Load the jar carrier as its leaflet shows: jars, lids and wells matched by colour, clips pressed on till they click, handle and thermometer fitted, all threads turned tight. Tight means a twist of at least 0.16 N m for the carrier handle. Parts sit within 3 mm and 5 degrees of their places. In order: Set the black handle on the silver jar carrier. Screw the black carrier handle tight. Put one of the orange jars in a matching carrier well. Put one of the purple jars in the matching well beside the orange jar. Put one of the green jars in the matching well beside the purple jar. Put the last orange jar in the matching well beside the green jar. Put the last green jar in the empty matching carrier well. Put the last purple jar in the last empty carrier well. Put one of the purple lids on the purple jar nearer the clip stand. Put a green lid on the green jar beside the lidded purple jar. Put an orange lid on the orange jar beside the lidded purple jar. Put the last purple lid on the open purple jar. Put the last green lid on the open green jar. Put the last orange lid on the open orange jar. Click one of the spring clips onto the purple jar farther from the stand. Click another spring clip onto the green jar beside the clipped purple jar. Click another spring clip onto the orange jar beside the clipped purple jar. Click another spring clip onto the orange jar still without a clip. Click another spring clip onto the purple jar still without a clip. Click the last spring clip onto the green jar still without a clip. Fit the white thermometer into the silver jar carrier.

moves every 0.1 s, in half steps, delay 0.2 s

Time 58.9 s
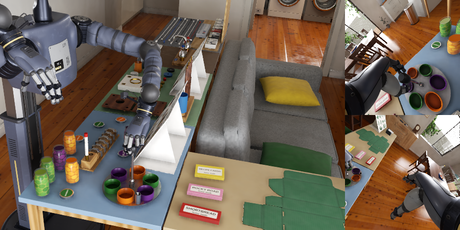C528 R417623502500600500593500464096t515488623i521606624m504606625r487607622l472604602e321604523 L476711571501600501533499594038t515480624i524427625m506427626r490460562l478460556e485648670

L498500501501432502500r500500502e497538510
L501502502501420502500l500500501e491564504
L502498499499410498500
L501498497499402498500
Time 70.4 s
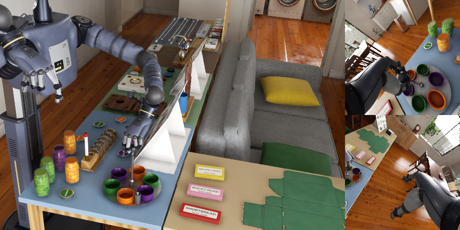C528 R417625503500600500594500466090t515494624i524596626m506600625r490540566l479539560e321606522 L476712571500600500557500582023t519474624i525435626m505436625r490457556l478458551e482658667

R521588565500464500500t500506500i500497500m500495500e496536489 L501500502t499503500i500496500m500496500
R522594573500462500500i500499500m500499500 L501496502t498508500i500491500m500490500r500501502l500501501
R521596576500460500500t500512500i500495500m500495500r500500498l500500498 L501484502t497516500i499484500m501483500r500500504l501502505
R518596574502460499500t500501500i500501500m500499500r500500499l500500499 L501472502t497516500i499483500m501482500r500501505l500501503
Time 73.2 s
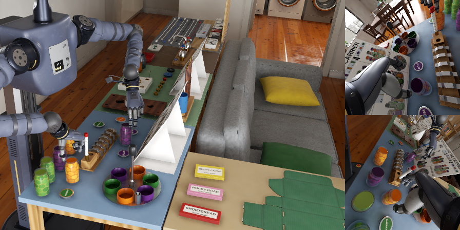C528 R416727578500600500549500587065t515507624i524587626m506587625r490540566l478539560e348657507 L468725649500600500474500597067t515494624i524413626m506412625r490460566l479461559e461654749

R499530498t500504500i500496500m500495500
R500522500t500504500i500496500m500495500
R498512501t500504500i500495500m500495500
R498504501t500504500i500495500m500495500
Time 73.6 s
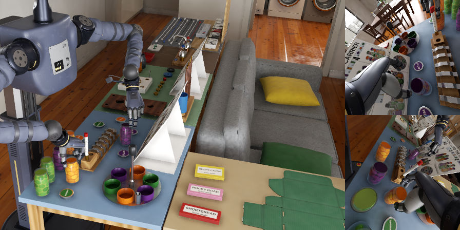C528 R416734578500600500549500587055t515513624i524583626m506582625r490540566l478539560e348660508 L468725648500600500474500597067t515494624i524413626m506412625r490460566l479461559e461654749

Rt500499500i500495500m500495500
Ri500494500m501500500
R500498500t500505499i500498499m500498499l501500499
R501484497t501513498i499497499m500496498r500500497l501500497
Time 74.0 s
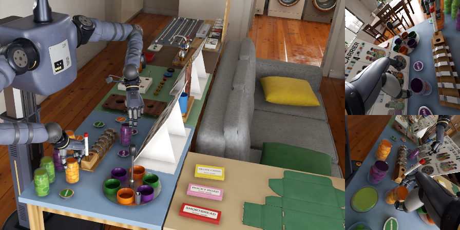C528 R415736578500600500549500587047t515515624i524578626m506577626r490540566l478539560e348661508 L468725648500600500474500597067t515494624i524413626m506412625r490460566l479461559e461654749

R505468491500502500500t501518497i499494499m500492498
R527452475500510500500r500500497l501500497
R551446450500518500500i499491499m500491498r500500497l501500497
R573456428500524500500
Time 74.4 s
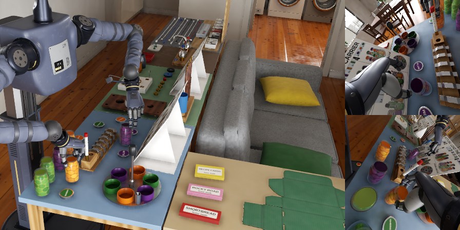C528 R416731577500600500550500587044t516518624i524577625m506577625r490540563l479539557e348658507 L468725648500600500474500597067t515494624i524413626m506412625r490460566l479461559e461654749

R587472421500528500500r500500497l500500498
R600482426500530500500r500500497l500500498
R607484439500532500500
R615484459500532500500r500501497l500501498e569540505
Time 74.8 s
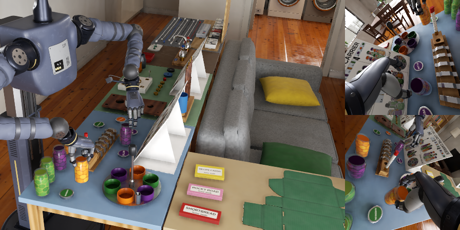C528 R430724563500600500563500578043t516518624i524576625m506576625r490540561l479539555e350656507 L468725648500600500474500597067t515494624i524413626m506412625r490460566l479461559e461654749

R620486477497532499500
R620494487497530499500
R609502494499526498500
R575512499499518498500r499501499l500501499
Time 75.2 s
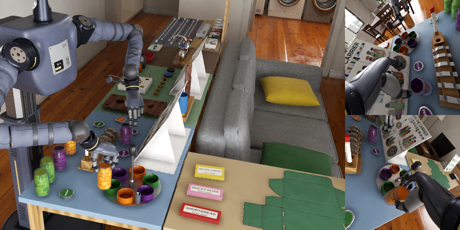C528 R455721553499600500580500560043t515518624i523576625m506576625r490541557l479540552e364664508 L468725648500600500474500597067t515494624i524413626m506412625r490460566l479461559e461654749

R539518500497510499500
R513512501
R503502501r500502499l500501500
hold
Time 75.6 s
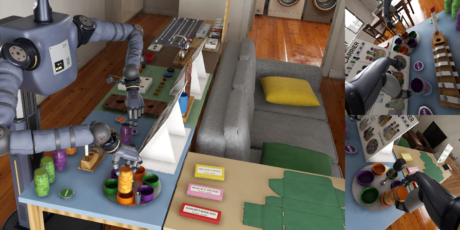C528 R472723552499600500587501548043t515518624i523576625m506576625r490542556l478541551e377672512 L468725648500600500474500597067t515494624i524413626m506412625r490460566l479461559e461654749

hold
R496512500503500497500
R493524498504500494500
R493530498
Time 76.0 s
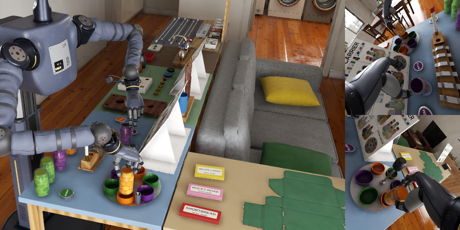C528 R473724552500600500588500548043t515518624i523576625m506576625r490543556l478542551e378672512 L468725648500600500474500597067t515494624i524413626m506412625r490460566l479461559e461654749

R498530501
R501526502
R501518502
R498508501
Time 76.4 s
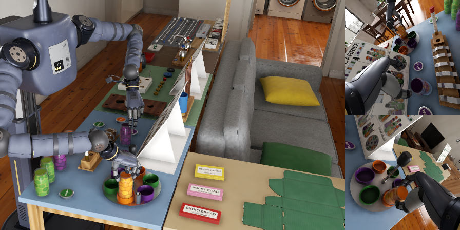C528 R472731552502600502588497548043t515518624i523576625m506576625r490543556l478542551e376675514 L468725648500600500474500597067t515494624i524413626m506412625r490460566l479461559e461654749

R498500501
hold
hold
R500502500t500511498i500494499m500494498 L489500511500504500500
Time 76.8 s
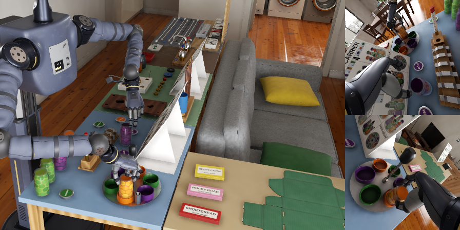C528 R472733552502600502588497548043t515518624i523576625m506576625r490543556l478542551e376676514 L468725648500600500474500597067t515494624i524413626m506412625r490460566l479461559e461654749

R500504500t500504500i500498500m500498500 L478500521500508500500
Rt500499500i500501500m500501500 L473500525500510500500
Rt500498500i500503500m500503500 L476500522500510500500
R500500500t500497500i500504500m500504500 L485500512
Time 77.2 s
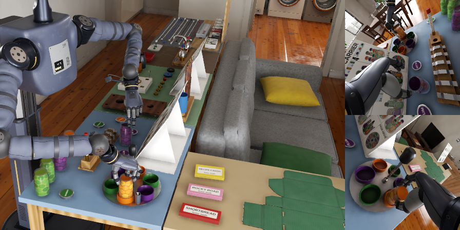C528 R472733552503600502588497548045t515517624i524576625m506576625r490543556l478542551e376676514 L465725651500600500478500597067t515494624i524413626m506412625r490460566l479461559e458652752

R500496500t500496500i500504500m500504500
R500482500t500491500i500509500m500509500r500498504l501498502
R497466499l501497503
R490448497r500498507l501498506
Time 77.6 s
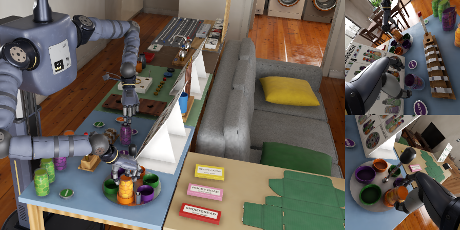C528 R472733552502600502588497548051t515514624i524580625m506580625r490543556l478542551e376676514 L462725654500600500481500598067t515494624i524413626m506412625r490460566l479461559e457651753

R476440492r500500504
R441452487r500500502l500500503
R407472476500498500500r500500502l500500502
R388492473501496502500l500500502
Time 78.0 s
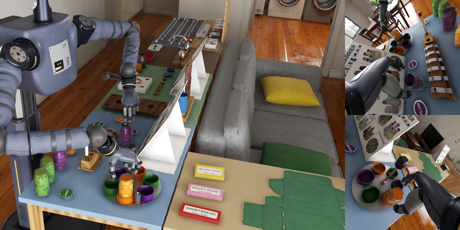C528 R469723552502600501588497548066t515506624i524587625m506588625r490541562l479539557e373671511 L462725654500600500481500598067t515494624i524413626m506412625r490460566l479461559e457651753

R383504475501496502500r500500502
R381508482501496502500r500500502
R382510490499496503500
R381510504499496503500r500499501
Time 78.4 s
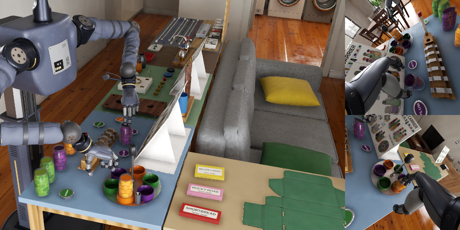C528 R447720546502600501587497550067t515506624i524587625m506588625r490541564l478539559e352657506 L462725653500600500481500598067t515494624i524413626m506412625r490460566l479461559e457651753

R382510516
R384510526501496502500
R387512534499496503500e469420519
R394512535e468440521
